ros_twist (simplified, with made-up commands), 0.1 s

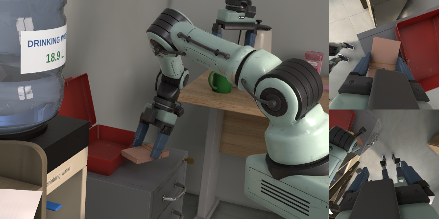R 361 41 362, 0 0 -100, 0 -100 0, 94. L 430 243 73, -9 36 -93, 96 26 1, 73. Camera -888 867 660, 85 -43 -30, -43 -90 9

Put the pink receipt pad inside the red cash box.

right_twist: {linear: {x: 0.000, y: 0.000, z: 0.000}, angular: {x: 0.00, y: 0.00, z: 0.00}}
right_gripper: {position: 0.094}
left_twist: {linear: {x: 0.108, y: 0.080, z: 0.041}, angular: {x: 0.04, y: -0.03, z: -0.95}}
left_gripper: {position: 0.069}
